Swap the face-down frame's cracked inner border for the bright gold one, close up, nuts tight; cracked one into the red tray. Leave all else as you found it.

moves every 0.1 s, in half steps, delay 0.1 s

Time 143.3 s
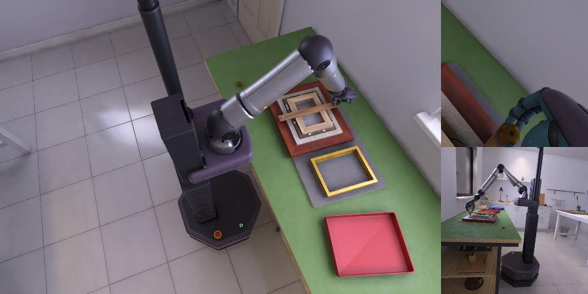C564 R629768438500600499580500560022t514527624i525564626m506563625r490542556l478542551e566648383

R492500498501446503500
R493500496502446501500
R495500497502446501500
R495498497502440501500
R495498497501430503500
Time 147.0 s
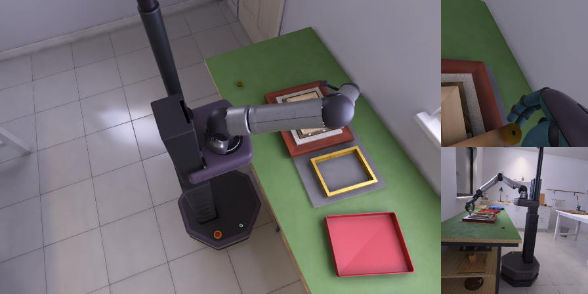C564 R628769438499600500558501581035t515522624i524572626m506572626r490541565l478540559e573657364

R499496497501552498500l501499501
R501496498498552499500
R501496498498552499500
R501496498498552499500
R499494497499554497500
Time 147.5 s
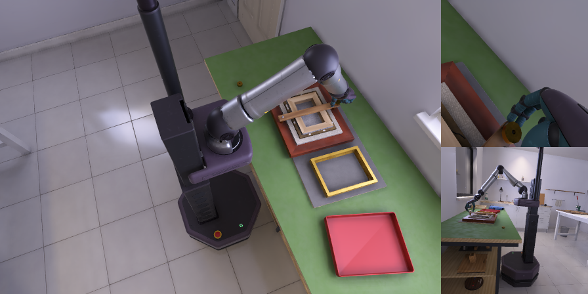C564 R628769438499600500585501553035t515522624i524572626m506572626r490541566l479539560e561646395

R499496497498556499500
R498498499498560499500
R498500499498564499500
R496500498498566499500
R496500498498572499500
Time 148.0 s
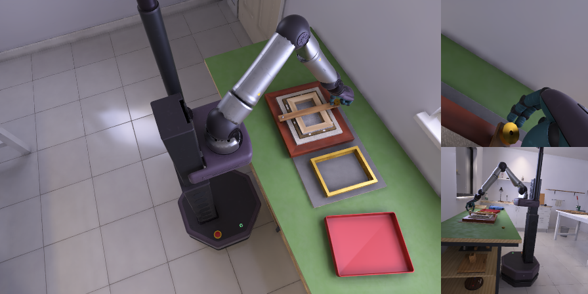C564 R628768438499600501599501511035t515522624i524572626m506572626r490541566l479539560e544649423

R498500499498580499500
R497500501497592501500
R497500501497604501500e449600584
R496502500497616501500
R495504497497626501500
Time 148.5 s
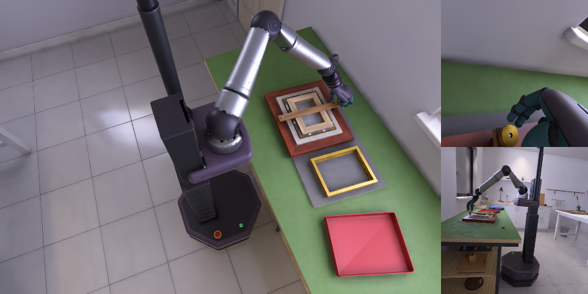C564 R629768438500600501586501448035t515522624i524572626m506572626r490541566l479539560e531667443

R493506496497632501500
R493506496498634504500
R494504495498632504500
R494504495500630504500
R493502492497602505500
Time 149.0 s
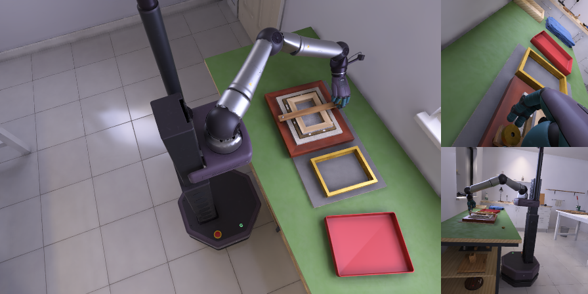C564 R629768439502600501506501400035t515522624i524572626m507572626r490541566l479539560e546687440

R493502492499562506500
hold
hold
hold
hold
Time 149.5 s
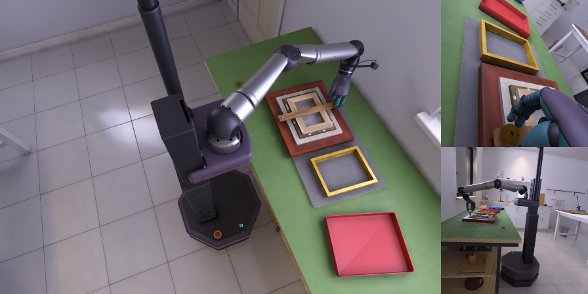C564 R628768438500600500470500405035t515522624i524572626m506572626r490541566l479539560e555692433

hold
Rt500501500i500498500m500498500
Rt500505500i500494500m500494500
hold
Rt500504500i500494500m500494500
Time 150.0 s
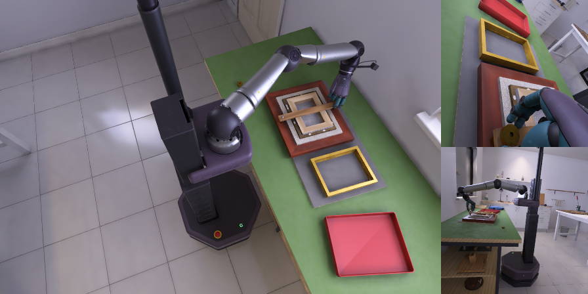C564 R628768438500600500470500405027t515525624i524567626m506567626r490541566l479539560e555693433

Rt500499500i500494500m500494500
Ri500499500m500494500
Rt500502499i500498499m500499499
Rt501511498i499496498m500497498r500500499l500500498
Rt501517496i499492498m499494497r500500497
R499498497501474498500t501514497i499493498l501500497
